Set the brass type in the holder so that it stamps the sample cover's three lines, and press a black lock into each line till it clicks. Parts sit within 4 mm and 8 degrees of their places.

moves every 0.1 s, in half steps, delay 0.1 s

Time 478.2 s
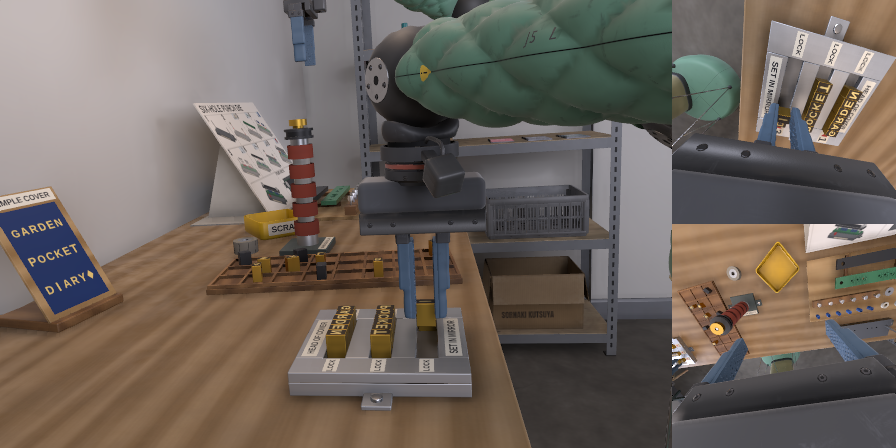C511 R490475525500600500508500600110e586445605 L523546380500600500401500514017e593490274

L503508503
L503508505
hold
hold
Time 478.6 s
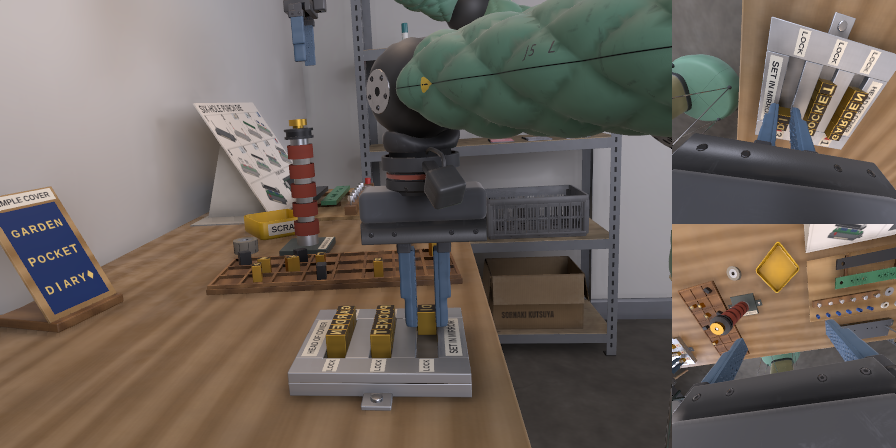C511 R490475525500600500508500600110e586445605 L523549380500600500401500514017e592491274

hold
L502496501500500500512
hold
hold
hold
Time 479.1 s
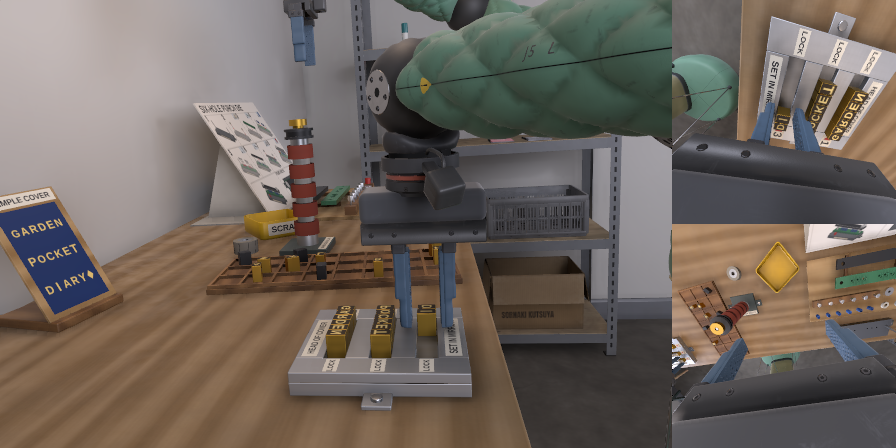C511 R490475525500600500508500600110e586445605 L523548380500600501401500514029e592491274

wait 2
L501482503
L501464504500498500500
L490448518500486500500
L476444536500472500495e453462533
